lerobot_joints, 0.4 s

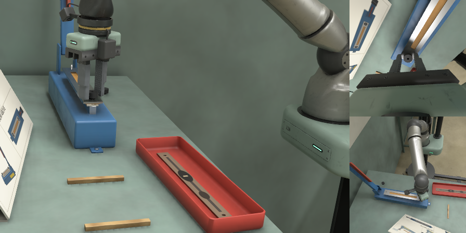R joints 6 49 27 62 -21 73 -106, 690 85 105, 0 0 -100, -82 -57 0, 34. Torso joints 445. Camera 916 1164 422, -34 -89 -31, -94 33 9
{"j1.pos": 6.2, "j2.pos": 49.3, "j3.pos": 27.3, "j4.pos": 61.9, "j5.pos": -21.3, "j6.pos": 73.3, "j7.pos": -106.0, "grip.pos": 31, "t1.pos": 445.4}

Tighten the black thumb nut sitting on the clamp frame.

{"j1.pos": 9.6, "j2.pos": 50.9, "j3.pos": 34.7, "j4.pos": 62.0, "j5.pos": -27.4, "j6.pos": 74.6, "j7.pos": -142.2, "grip.pos": 31, "t1.pos": 445.4}
